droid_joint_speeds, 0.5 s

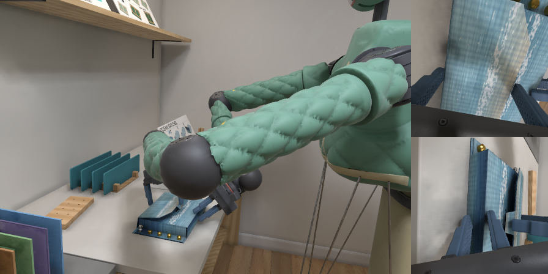R joints 75 16 -122 122 2 -80 19, 557 133 35, 73 32 -60, 55 24 80, 25. L joints 67 39 -87 104 79 -87 -28, 683 120 57, -19 1 -98, -98 5 19, 105. Torso joints 769. Base. Camera 358 1085 517, 19 -96 -22, -98 -21 5

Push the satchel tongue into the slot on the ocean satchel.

[0.00, 0.00, 0.00, 0.00, 0.00, 0.00, 0.00, 0.79, 0.00, 0.00, 0.00, 0.00, -0.03, 0.01, 0.01, 0.08, 0.000, 0.000, 0.000, 0.000]
